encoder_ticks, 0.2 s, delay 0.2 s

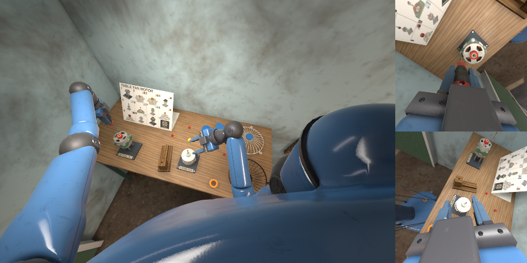R joints 10 -11 135 44 -105 -82, 392 -119 1126, 29 63 -72, 95 -9 30, 50. L joints 6 59 34 0 -89 -102, 737 281 1101, 6 0 -100, -99 11 -6, 31. Torso joints 840. Base. Camera 95 -24 1752, 50 -19 -84, -35 -94 0
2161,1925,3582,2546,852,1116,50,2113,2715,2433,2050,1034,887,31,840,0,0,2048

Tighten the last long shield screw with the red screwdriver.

2161,1924,3583,2546,852,1115,50,2113,2712,2441,2050,1030,1505,0,840,0,0,2048
